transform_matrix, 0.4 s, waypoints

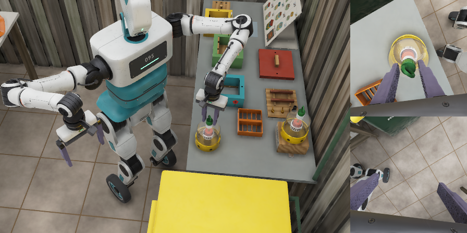R 320 -452 390, 0 0 -100, 0 -100 0, 128. L 412 115 168, 0 0 -100, -92 -39 0, 41. Base. Camera 1113 -739 1549, -46 42 -78, 68 73 -1
right matrix: 1.000 0.001 0.000 0.320 0.001 -1.000 0.000 -0.452 0.000 0.000 -1.000 0.390; gripper: 0.128
left matrix: 0.390 -0.921 0.001 0.412 -0.921 -0.390 0.001 0.115 -0.001 -0.002 -1.000 0.168; gripper: 0.041
base: 0.000 0.000 0.000

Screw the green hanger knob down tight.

left matrix: 0.945 -0.328 0.000 0.413 -0.328 -0.945 0.003 0.115 -0.001 -0.003 -1.000 0.168
